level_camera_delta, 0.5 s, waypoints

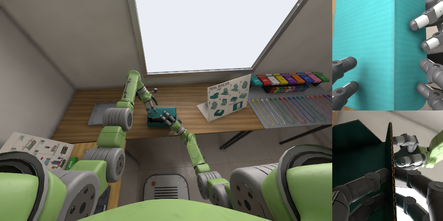R -20 661 427, -73 -31 61, 1 -90 -45, 1, tips 19 -4 145, 18 14 147, -18 10 146, -18 -8 145. L -87 652 473, 43 86 -26, 2 -30 -95, 80, tips 18 48 147, 18 -48 147, -18 -48 147, -18 49 147. Base. Camera 831, 0 82 57, 100 0 0

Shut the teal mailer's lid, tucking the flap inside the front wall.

R519502482451500499535t500478501i500513499m500516501r500482501 L501502500500499500501t500500500i500500500m500501500r500497500 B500500500
